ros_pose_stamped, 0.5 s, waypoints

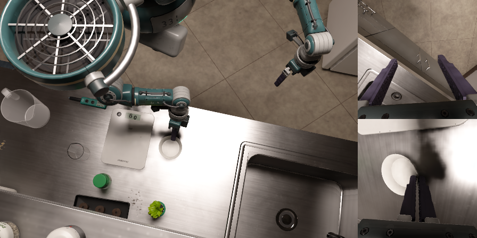R 337 -137 23, 26 -30 -92, -59 70 -40, 5. L 397 295 175, 0 0 -100, 0 100 0, 80. Camera 524 -223 1123, -21 12 -97, 54 84 -1
right_pose: {position: {x: 0.3371, y: -0.1367, z: 0.0231}, orientation: {x: -0.336, y: 0.920, z: -0.191, w: 0.071}}
right_gripper: {position: 0.0048}
left_pose: {position: {x: 0.3971, y: 0.2954, z: 0.1749}, orientation: {x: 0.000, y: -1.000, z: 0.000, w: 0.000}}
left_gripper: {position: 0.0800}

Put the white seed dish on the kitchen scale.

right_pose: {position: {x: 0.3329, y: -0.1405, z: 0.0332}, orientation: {x: -0.335, y: 0.920, z: -0.191, w: 0.071}}
